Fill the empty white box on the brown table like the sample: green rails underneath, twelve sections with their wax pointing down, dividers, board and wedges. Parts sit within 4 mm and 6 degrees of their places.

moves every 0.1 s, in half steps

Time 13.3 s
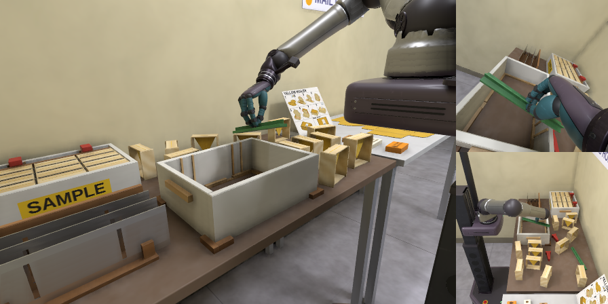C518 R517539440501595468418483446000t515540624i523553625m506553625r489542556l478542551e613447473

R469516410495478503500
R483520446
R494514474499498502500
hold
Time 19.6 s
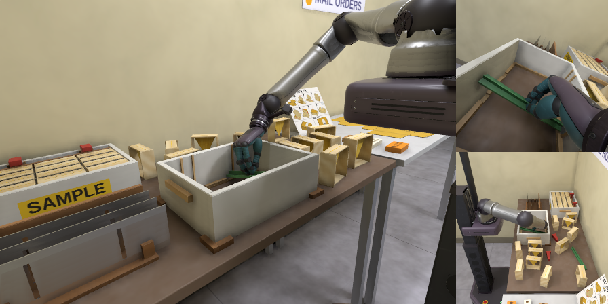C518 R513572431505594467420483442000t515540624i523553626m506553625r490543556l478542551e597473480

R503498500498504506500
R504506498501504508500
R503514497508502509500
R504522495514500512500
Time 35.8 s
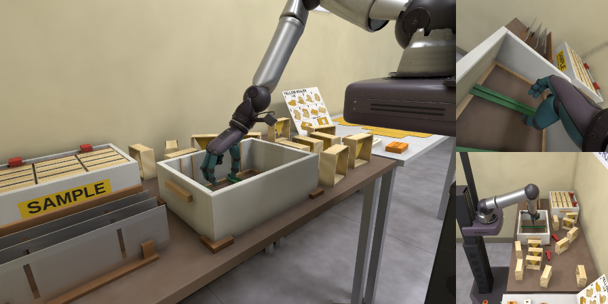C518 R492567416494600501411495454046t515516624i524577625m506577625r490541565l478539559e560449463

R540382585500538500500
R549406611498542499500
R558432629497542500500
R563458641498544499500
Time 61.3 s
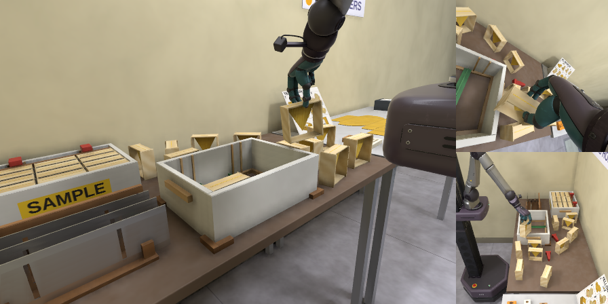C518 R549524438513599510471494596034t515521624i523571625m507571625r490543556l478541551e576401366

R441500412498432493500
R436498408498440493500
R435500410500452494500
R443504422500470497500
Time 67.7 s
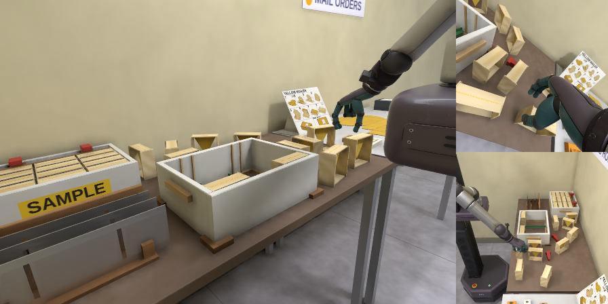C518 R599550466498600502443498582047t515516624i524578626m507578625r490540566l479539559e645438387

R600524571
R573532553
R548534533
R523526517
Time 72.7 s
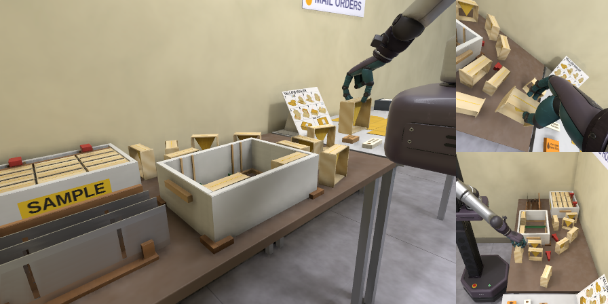C518 R602526469499600503444497583034t515521624i524570626m506571625r490542556l478542551e640424377

R371482399
R369494398501496498500
R369498398
R368500396501496498500
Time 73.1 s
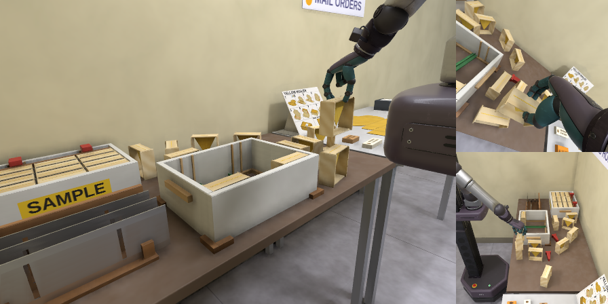C518 R580524452500600504442496582034t515521624i524570626m506571625r490542556l478542551e627412372

R368500396
R369500398501496498500
R369498398
R369498398500496500500
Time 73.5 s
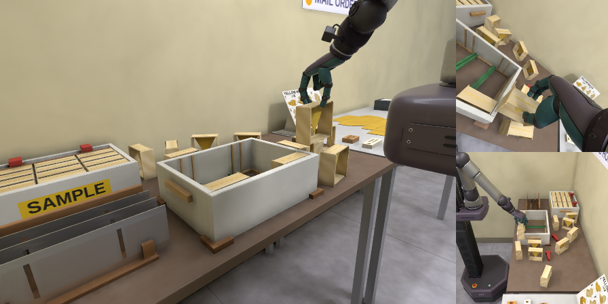C518 R557524435501600505441496580034t515521624i524570626m506571625r490542556l478542551e607403369

R369498398501496498500e379470462
R369498398501496498500e391478461
R372498397501496498500e405486466
R376500401e417494474
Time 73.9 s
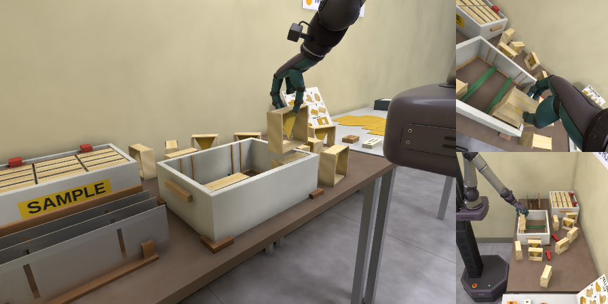C518 R534524418501600506439496579034t515521624i524570626m506571625r490542556l478542551e588399363

R387504408e428500485
R410510427e441506502
R437516448e456510515
R467514471e474510517
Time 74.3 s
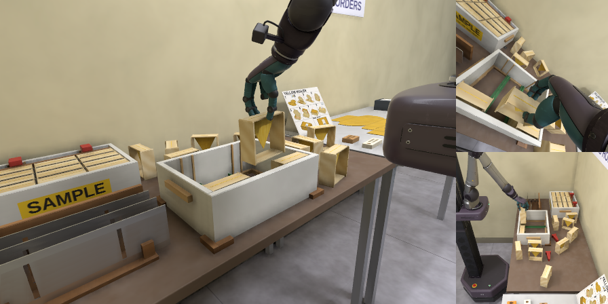C518 R516525404502600506439496579034t515521624i524570626m506571625r490542556l478542551e577399363

Re488506511
hold
hold
R501498498500500500500i498493498m501495499r500501500
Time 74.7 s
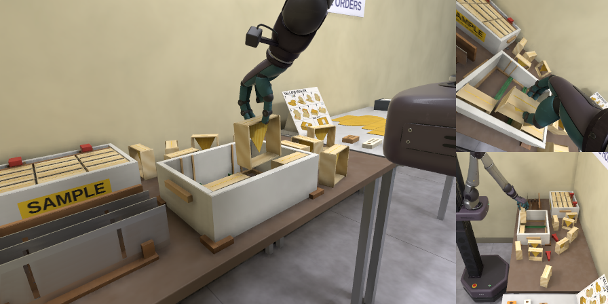C518 R515527403501600506438496579034t515521624i524570626m506571625r490542556l478542551e575400364

hold
hold
hold
R502514501
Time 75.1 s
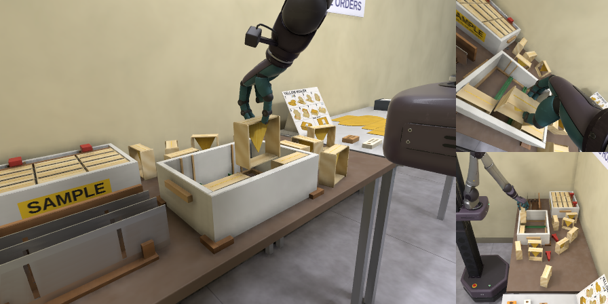C518 R514527403502600505439497579034t515521624i523570625m507571625r490543556l478542551e575400364

R503534503500502497500
R503560503
R502578501
R502590501e466570610
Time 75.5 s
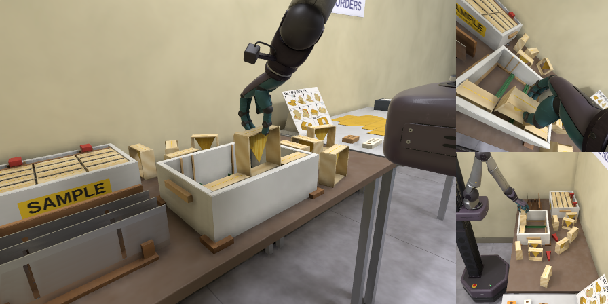C518 R515535403503600505439498579034t515521624i523570625m507571625r490543556l478542551e571405374

R503592500e467580612
R504584498
R504570498
R504544498
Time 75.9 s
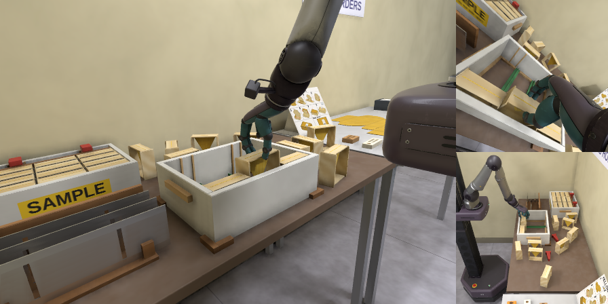C518 R515550404503600505439498579034t515521624i523570625m507571625r490543556l478542551e565418391

hold
R503504500502500501500
hold
hold
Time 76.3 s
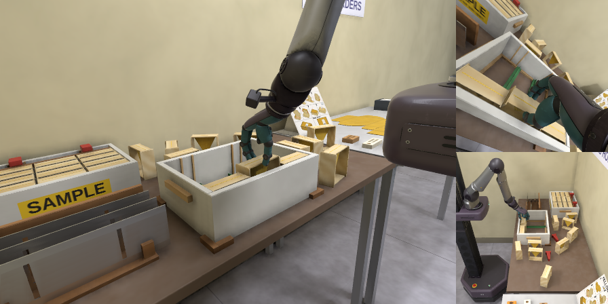C518 R515553404503600506439497579034t515521624i523570625m507571625r490543556l478542551e564421394

hold
hold
hold
R504500501
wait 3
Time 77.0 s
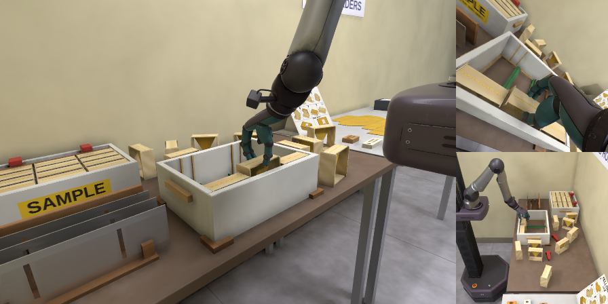C518 R515553404503600506439497579034t515521624i523570625m507571625r490543556l478542551e565421394

hold
R500506500
R498512499500500497500
R498512499498500499500
R498506499
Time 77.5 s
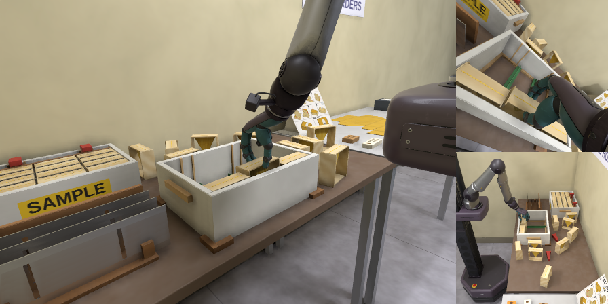C518 R515555404503600505439498579034t515521624i523570625m507571625r490543556l478542551e563422395

R501502498497500503500
hold
R503502500497500503500
R503502500
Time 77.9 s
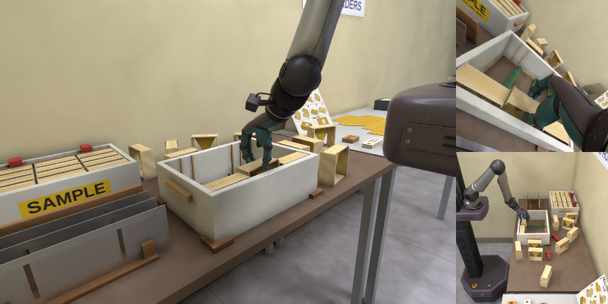C518 R515555404502600504439498579034t515521624i523570625m507571625r490543556l478542551e564423396

R504504501496500502500
R505506504493500499500i500494499m499495499
R506506505490500497500
R506506505488500495500
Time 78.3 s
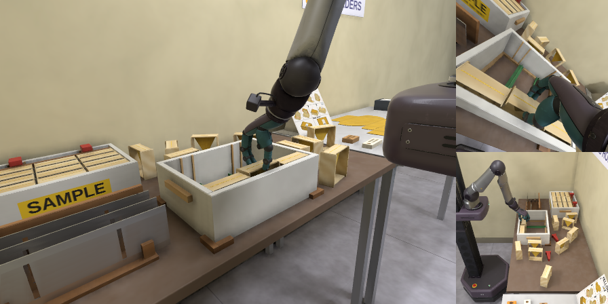C518 R515556404503600500439501579034t515521624i524570626m507571625r490543556l478542551e565423397

R503504505488500492500
R502502504488500492500
R500502503491500495500
hold
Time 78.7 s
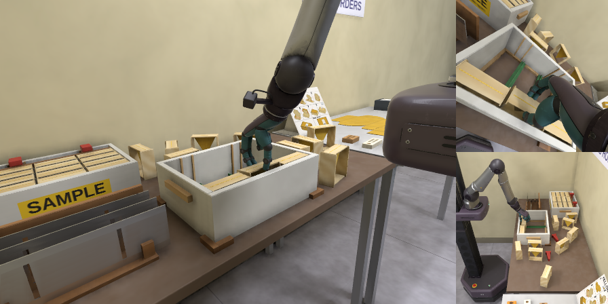C518 R515557405506600494439509579034t515521624i524571626m506571626r490543556l478542551e564422395

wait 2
Rt501509498i500495499m500496499
Rt500503500i500498500m500499500
R503496497t500499500i500501500m500501500
R503492497t500497500i500503500m500503500
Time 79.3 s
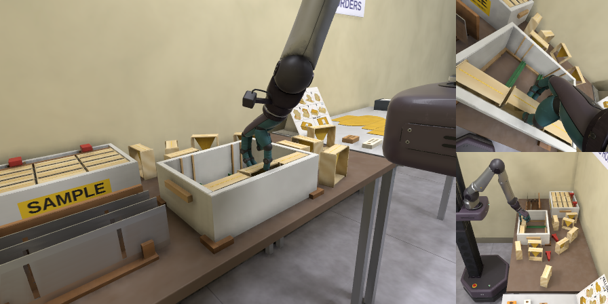C518 R515557405507600493440510579037t514520625i524572626m507572626r490543556l478542551e564422394

R501484498t500497500i500504500m500504500
R501478498i500504500
R503470500t500499500r500499502l500499502
R503468500t501500500i500501500r500497504l501497503
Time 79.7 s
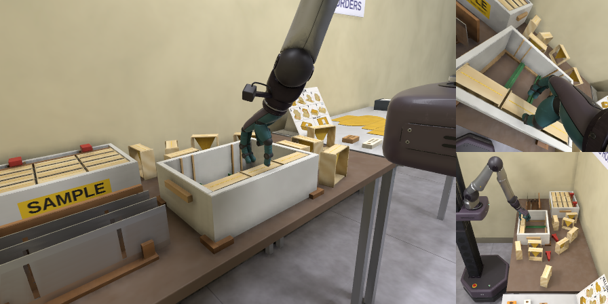C518 R515553405507600493439510579043t514517625i524576626m507575626r490542557l478541552e565418391

R503474500t501501500r500497505l501498505
Rr500499506l500499503
Rr500500504l500500502
Rr500501503l500500502
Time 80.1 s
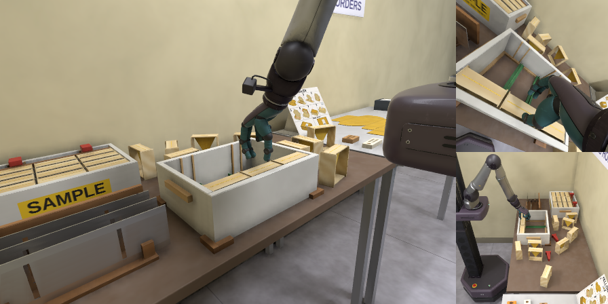C518 R515551405507600493440510579042t515518625i524576626m507576626r490540564l478539556e565415388

Rr500500502
Rr500500502l501500502
Rt500499500i500501500
Rt500493501i499508501m500505500r500500503l501500502
Rt500482501i498516501m499515501r499502527l501497514
Rt500475499i498525499m498522501r497528552l499508538
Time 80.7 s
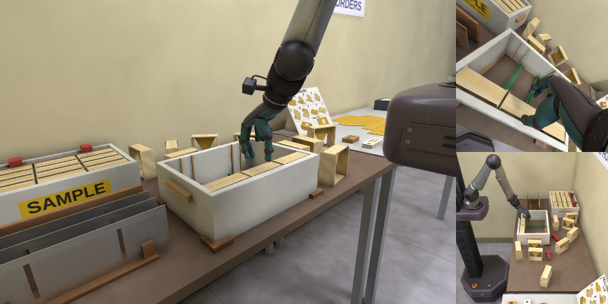C518 R515551405507600493440510579057t515511626i523584627m506581626r490539573l479538562e565415388

Rt500477497i498522497m498523499r496553551l495541547
Rm498517498r498563527l491566528
Rl492554506
Rr501517498l499525494
